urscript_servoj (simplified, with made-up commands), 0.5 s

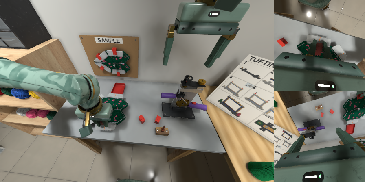R joints 141 29 -94 97 -100 124 -153, 462 -111 344, 0 0 -100, 0 100 0, 110. L joints 116 48 -107 139 118 -93 120, 364 171 91, -2 0 -100, -3 100 0, 21. Torso joints 204. Base. Head 5 47. Camera 208 8 476, 68 7 -73, 10 -100 0
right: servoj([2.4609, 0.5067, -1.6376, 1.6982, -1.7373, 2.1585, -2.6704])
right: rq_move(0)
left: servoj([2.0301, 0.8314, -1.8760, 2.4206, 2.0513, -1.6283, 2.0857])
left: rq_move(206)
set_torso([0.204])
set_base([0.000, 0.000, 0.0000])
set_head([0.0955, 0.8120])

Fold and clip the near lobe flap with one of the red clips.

left: servoj([1.9713, 0.8171, -1.9070, 2.3815, 2.2761, -1.6038, 1.9911])
left: rq_move(255)
set_base([0.000, 0.000, 0.0002])
